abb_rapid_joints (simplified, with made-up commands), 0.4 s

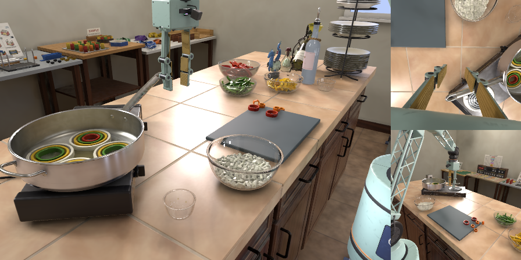R joints 72 25 93 1 62 25, 268 -716 215, 1 -1 -100, 99 -12 1, 62. Torso joints 54. Base. Camera 1004 -106 493, -73 -53 -43, -59 81 0
MoveAbsJ [71.9,24.8,93.1,0.7,61.5,24.7], v10, fine, tool0;
g_MoveTo 62.3;
Set_torso [54.3];
Set_base [0.0,0.0,0.0];

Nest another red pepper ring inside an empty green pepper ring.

MoveAbsJ [78.7,22.0,100.4,0.1,57.6,4.0], v300, fine, tool0;
Set_base [-0.1,0.0,0.0];
